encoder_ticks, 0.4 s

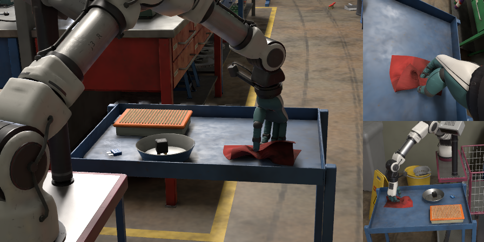R joints -68 51 -22 77 -154 -46 154, 650 464 30, -21 -40 -89, 40 80 -45, 22, tips 15 28 124, 21 66 126, 4 66 125, -13 65 122. Camera 727 -925 576, -18 93 -32, 98 18 -3
1279,2633,1797,2929,300,1526,3805,22,15,28,124,21,66,126,4,66,125,-13,65,122

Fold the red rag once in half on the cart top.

1279,2637,1794,2916,300,1516,3809,22,15,28,125,21,65,126,4,65,125,-13,65,122
